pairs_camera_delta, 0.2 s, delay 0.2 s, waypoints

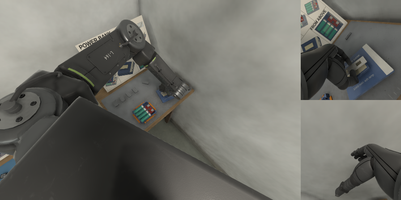R 248 -258 164, -42 -65 63, 91 -30 29, 81, tips 13 -10 103, 18 89 104, 3 90 105, -11 90 102, -24 88 86. L 98 -49 736, 0 46 89, 41 81 -41, 7, tips 14 -25 90, 15 -52 92, 5 -38 54, -9 -35 48, -18 -35 44. Base. Head 28 63. Camera 667, 0 -45 -89

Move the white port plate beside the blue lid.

R: position x=+0 y=+0 z=+0 rotation rx=+0.2 ry=+0.3 rz=+0.6 ring ring_x=+0 ring_y=+0 ring_z=+0 | L: position x=+1 y=+5 z=+8 rotation rx=+0.0 ry=+0.0 rz=-0.1 grip=-7 thumb thumb_x=+0 thumb_y=-2 thumb_z=-1 index index_x=+0 index_y=+4 index_z=-2 middle middle_x=+0 middle_y=+0 middle_z=+0 ring ring_x=+0 ring_y=+0 ring_z=+0 little little_x=+0 little_y=+1 little_z=+1 | base forward=+1 left=+0 turn_left=-0.1 | head pan=-0.6 tilt=-0.9
